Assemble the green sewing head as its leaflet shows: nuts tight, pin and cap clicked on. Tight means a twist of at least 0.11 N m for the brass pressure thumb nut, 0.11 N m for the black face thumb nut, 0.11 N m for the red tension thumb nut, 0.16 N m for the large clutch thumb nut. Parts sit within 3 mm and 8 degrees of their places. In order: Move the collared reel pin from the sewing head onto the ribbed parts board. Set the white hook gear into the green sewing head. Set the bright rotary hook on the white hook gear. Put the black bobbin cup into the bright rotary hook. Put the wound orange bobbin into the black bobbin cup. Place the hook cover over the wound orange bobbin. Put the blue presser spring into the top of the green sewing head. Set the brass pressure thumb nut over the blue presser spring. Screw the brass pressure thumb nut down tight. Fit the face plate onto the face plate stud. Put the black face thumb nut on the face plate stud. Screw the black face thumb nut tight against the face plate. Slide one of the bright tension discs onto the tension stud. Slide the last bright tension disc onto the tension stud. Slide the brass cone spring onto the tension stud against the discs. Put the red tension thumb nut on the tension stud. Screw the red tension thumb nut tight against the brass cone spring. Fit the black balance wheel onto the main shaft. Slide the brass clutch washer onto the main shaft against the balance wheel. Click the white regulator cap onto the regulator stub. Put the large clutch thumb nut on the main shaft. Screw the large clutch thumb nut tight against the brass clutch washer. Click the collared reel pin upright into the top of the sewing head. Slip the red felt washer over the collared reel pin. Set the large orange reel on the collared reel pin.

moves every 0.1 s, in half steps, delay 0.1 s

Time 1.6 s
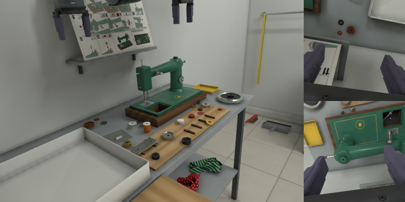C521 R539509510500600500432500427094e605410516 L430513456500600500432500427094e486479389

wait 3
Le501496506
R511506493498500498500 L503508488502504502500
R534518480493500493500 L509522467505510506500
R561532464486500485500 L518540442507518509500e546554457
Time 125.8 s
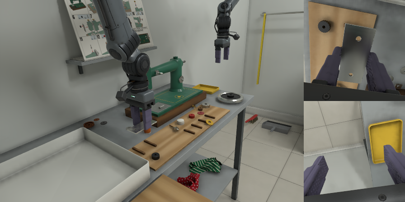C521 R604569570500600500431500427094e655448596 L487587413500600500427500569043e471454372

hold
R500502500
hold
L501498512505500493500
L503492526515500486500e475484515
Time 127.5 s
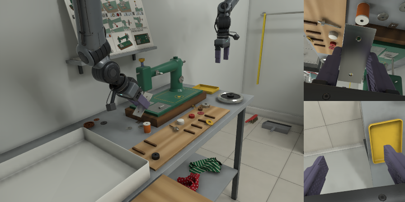C521 R604570570500600500431500427094e655448596 L488578443548571552427500569043e470461375

L499484546527500475500
L499484546527500475500
L499484544525500475500
L499484544525500475500
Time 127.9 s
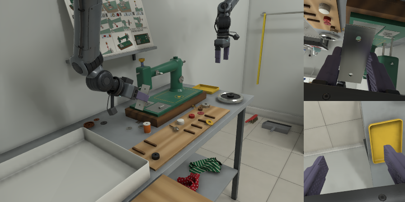C521 R604570570500600500431500427094e655448596 L488574453560548564427500568043e472474379

L499484544525500475500
L497484545525500475500
L497484545525500475500
L497484543526500477500
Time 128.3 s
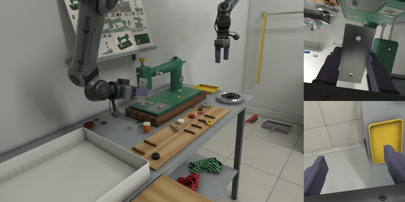C521 R604570570500600500431500427094e655448596 L487570463567522571427501568043e470486390

L496486539522500479500
L495488531518500484500
L498492516511500491500
hold
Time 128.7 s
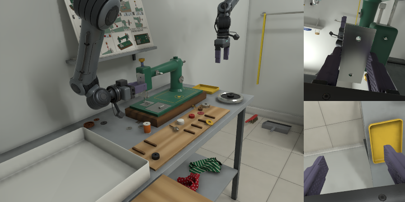C521 R604570570500600500431500427094e655448596 L486567471568501573427500568043e466492402

hold
L500500500
L498500504
L484500522502502500500
